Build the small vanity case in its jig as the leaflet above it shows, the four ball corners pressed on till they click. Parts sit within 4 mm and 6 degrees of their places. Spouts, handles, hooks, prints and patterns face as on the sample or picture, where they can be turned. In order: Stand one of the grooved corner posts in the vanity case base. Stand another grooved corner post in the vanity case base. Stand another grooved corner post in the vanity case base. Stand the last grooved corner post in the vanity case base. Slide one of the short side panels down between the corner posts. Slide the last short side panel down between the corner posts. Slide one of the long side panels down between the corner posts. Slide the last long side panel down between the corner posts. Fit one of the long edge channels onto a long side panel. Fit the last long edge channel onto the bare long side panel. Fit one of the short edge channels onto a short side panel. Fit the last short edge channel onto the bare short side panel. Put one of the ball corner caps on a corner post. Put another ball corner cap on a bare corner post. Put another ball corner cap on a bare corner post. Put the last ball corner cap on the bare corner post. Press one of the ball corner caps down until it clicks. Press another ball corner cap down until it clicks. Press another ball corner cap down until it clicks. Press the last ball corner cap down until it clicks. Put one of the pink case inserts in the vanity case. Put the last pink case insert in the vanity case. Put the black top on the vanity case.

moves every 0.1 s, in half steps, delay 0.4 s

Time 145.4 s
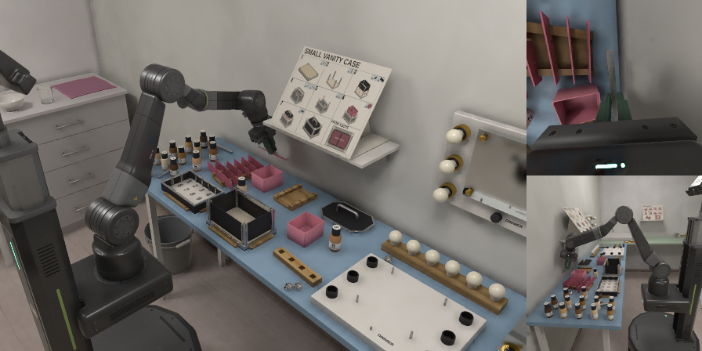C530 R508698643532593516568465564010e424608577

R445498403498500503500
R455500400495500504500
R464500394493502507500
R472500390492502509500
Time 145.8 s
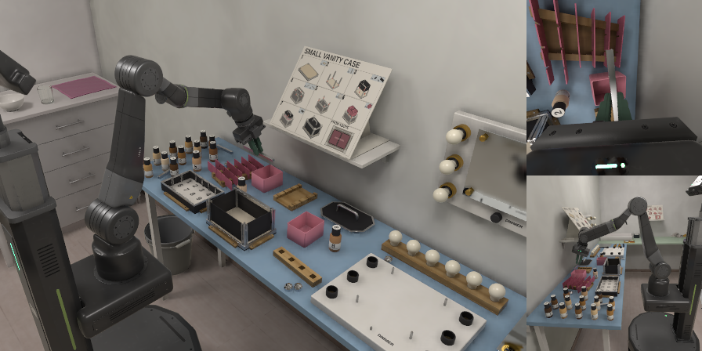C530 R496692628532593517568465564010e412598562

R477500389490500510500
R480500389490500510500
R482500390489500509500
R482502390488500511500
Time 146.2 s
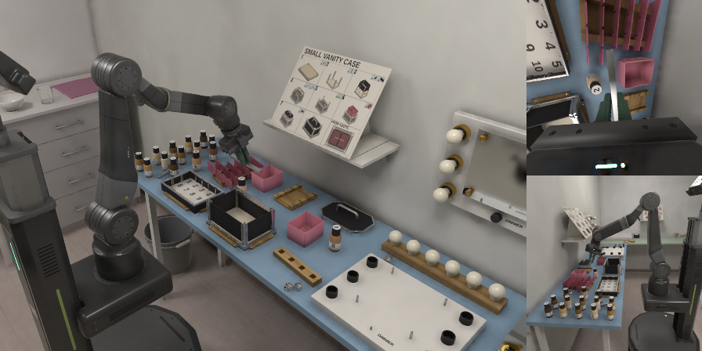C530 R485692604530594514569469565010e402593547

R482504390486500512500
R482506390486500512500
R483510395492500509500
R486516408495502504500
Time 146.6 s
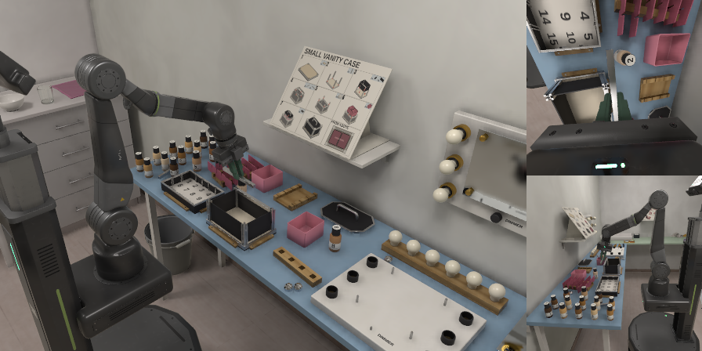C530 R480692581523597508571478567010e395591538

R491520435
R495522462
R498514482
hold
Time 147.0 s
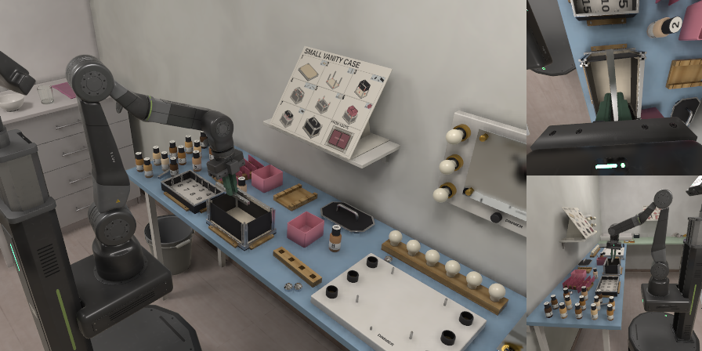C530 R476694558515599501572489568010e390591533

hold
hold
hold
hold
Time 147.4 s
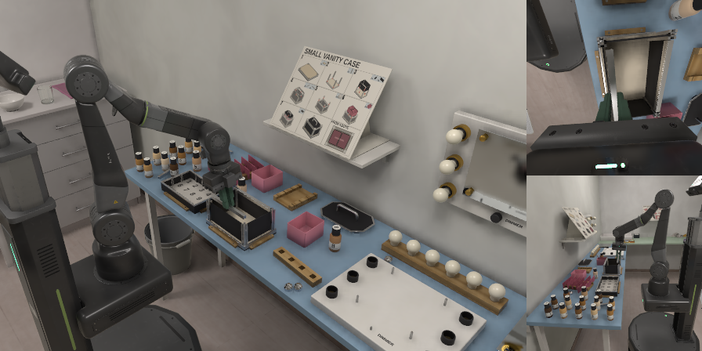C530 R474698548515599500573490568010e389591532

R500500503
hold
R500500503
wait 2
R490502493497500498500
R483504486495498497500
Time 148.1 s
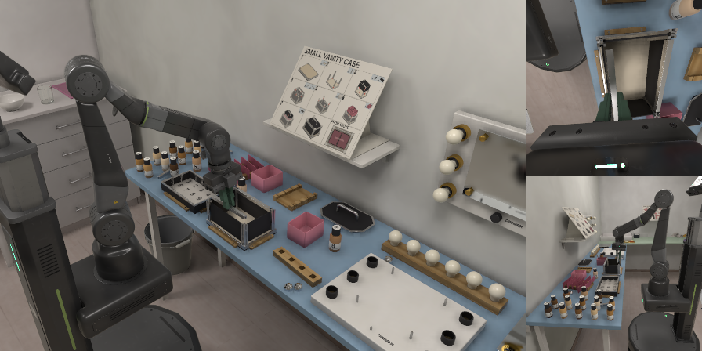C530 R475698548515599499573490568010e390591532

R485508490495498497500
R495510497
R496510502
hold
R498504503502500501500
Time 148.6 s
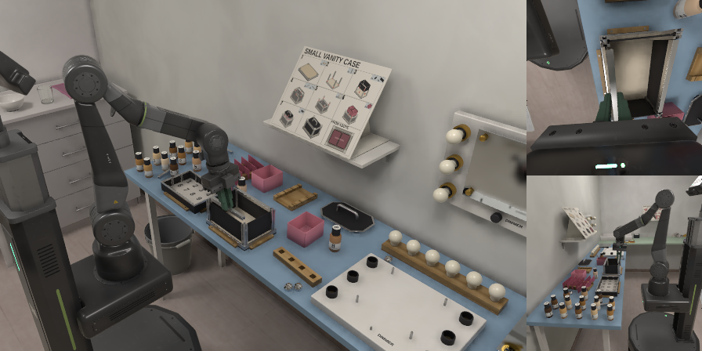C530 R473699547516599498572490568010e388591531

R499506502503500502500
R500508500505500503500
R501510498
R501508498502502501500
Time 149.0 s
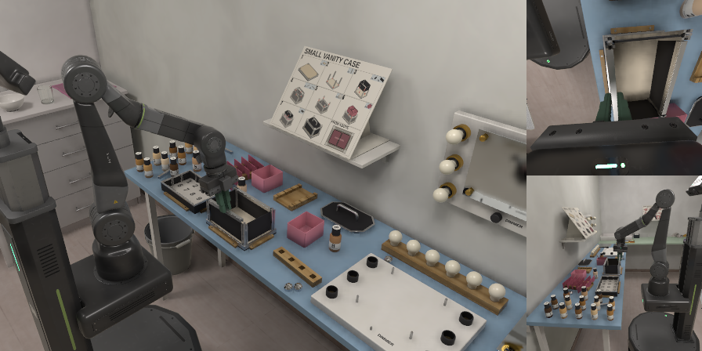C530 R472700547517599496572490569010e388591531

hold
hold
R501496498
R503484500
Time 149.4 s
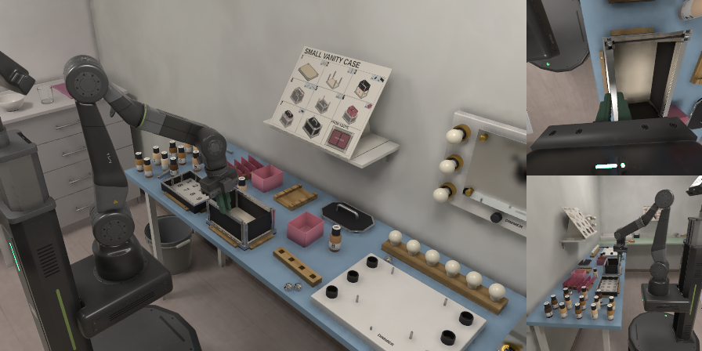C530 R472701547515599499572490568010e389591532

R510478507
R513480509
R511490508
R503496502
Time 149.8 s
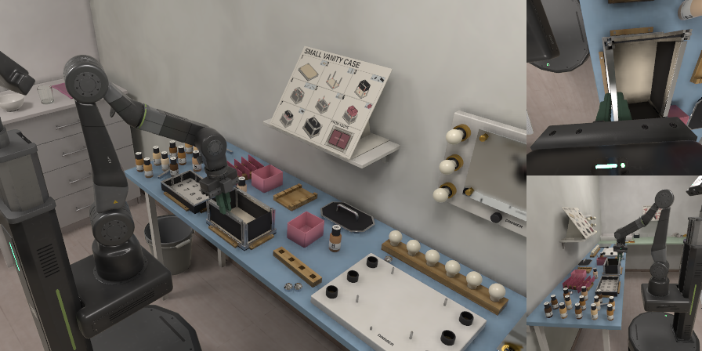C530 R472701547514599499573490568010e389591532

hold
hold
R492504494497500498500
R485508490493498495500
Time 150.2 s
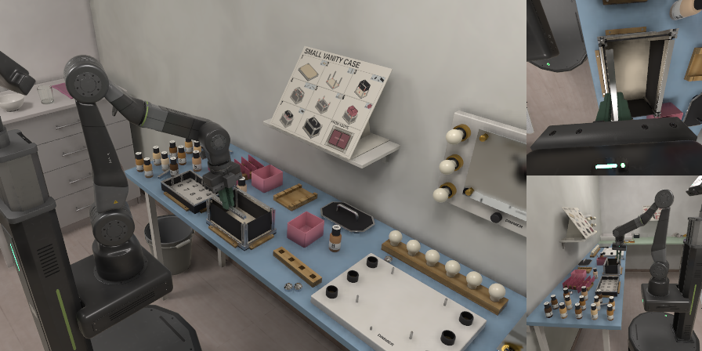C530 R474698548514599499573490568010e389591532

R487510491
R495510497498500499500
R496510502
hold
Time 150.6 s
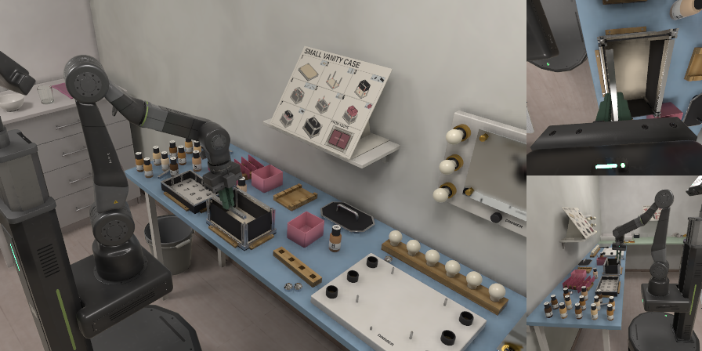C530 R474698548515599498573490568010e389591532

R498504503502500501500
R499506502503500502500
R500508500503500502500
R501508498503500502500
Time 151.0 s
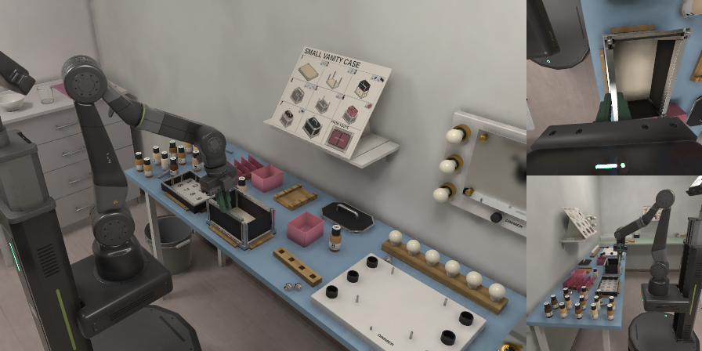C530 R472700547516599496572491568010e388591532

R501508498
hold
hold
R501496498
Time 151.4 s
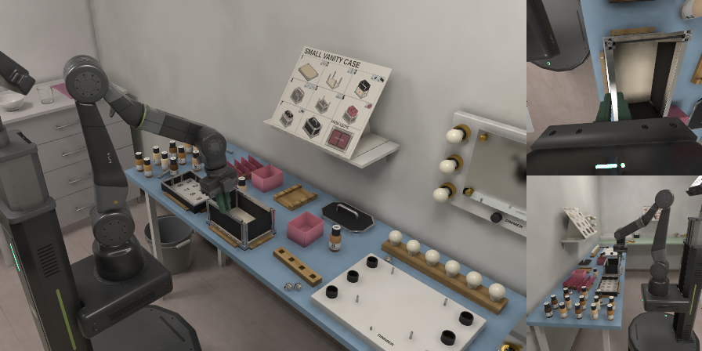C530 R472701547515599498572490568010e389591532

R503486500
R508480506
R513480509
hold
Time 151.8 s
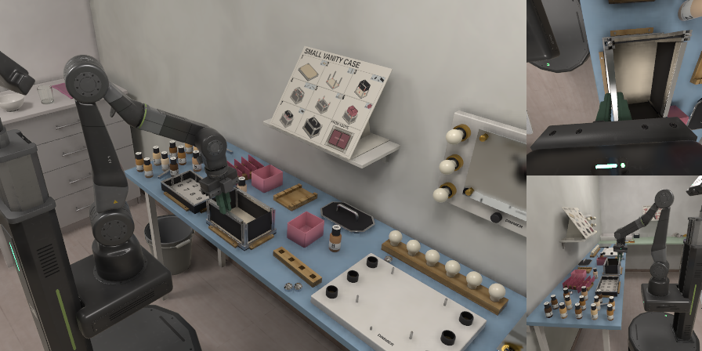C530 R472702547515599499572490568010e389591532

R503496502
hold
hold
R490502493497502498500
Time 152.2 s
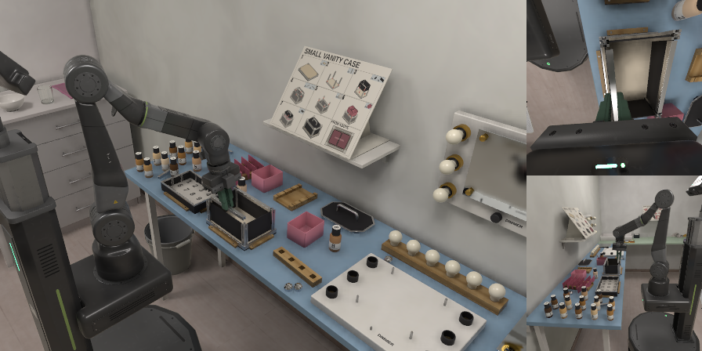C530 R474698548514599499573490568010e389591532

R484506489495502497500
R487508491496500495500
R495510497
R497510500500500500500
R498506503
R498504503502500501500
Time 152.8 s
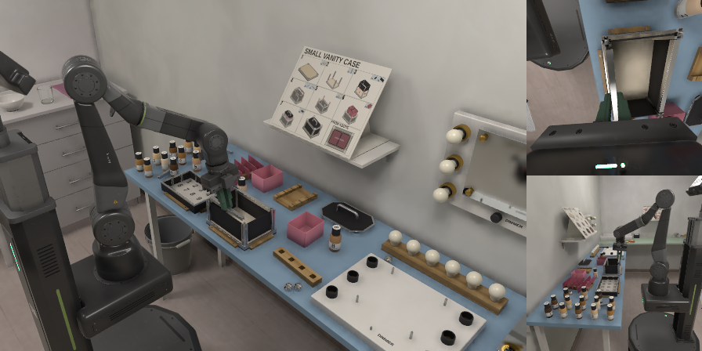C530 R472699547515599497573491568010e388591531

R499506502503500502500
R500508500504500505500
R501508498
R501506498502502501500
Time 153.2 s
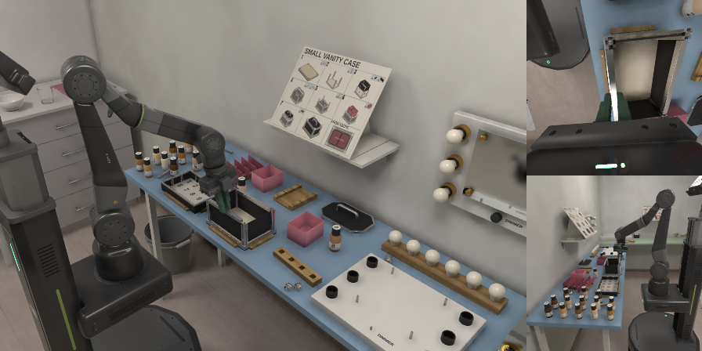C530 R472700546517599497573490568010e388591531

hold
hold
R500494500
R502484501
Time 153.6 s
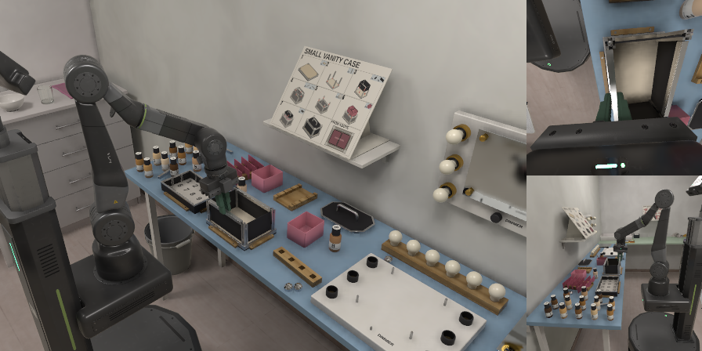C530 R472702547514599499573490568010e389591532

R510478507
R516482511
R513490509
hold
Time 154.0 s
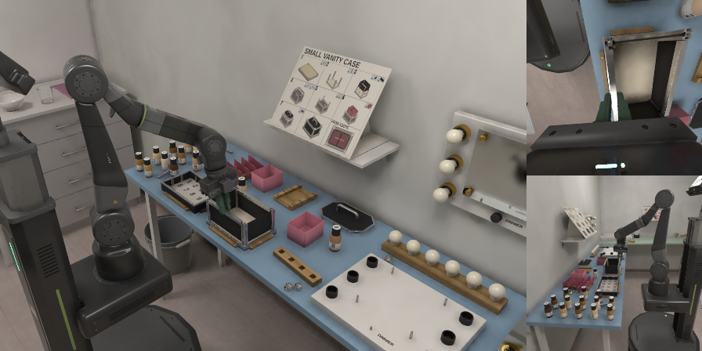C530 R472701547514599499573490567010e389591532

hold
R490502493497498498500
R485506487493498495500
R487510491
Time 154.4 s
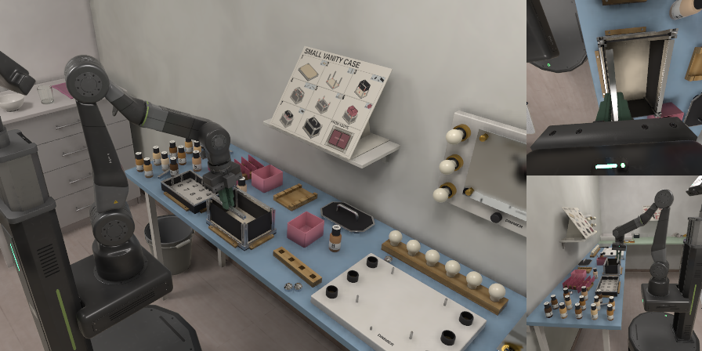C530 R474698548514599499574490567010e390591532

R495510497
R497508500
R496504502
R498504503
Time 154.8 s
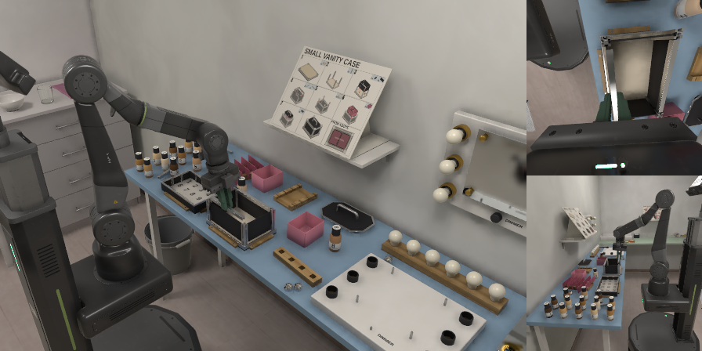C530 R473699547515599497573491568010e388591531

R499506502503500502500
R500510500505500503500
R501510498503500502500
hold
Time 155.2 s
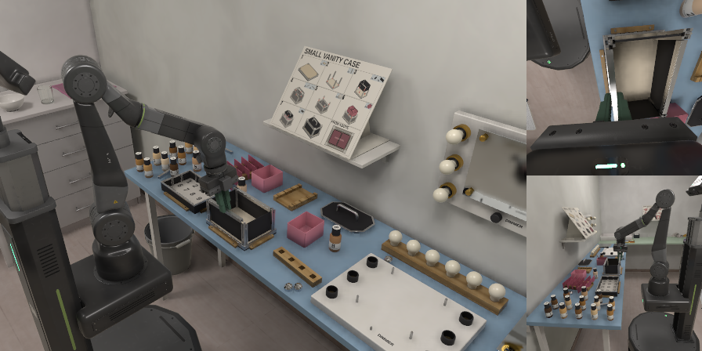C530 R472700547516599496573491568010e388591531

hold
R500494500
R503484502
R510478507
